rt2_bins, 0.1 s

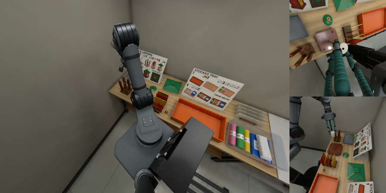R 421 -294 302, -28 -25 -93, -71 -60 37, 48. Camera -12 116 882, 37 -42 -83, -75 -67 0

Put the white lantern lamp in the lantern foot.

0 128 128 124 128 128 128 178
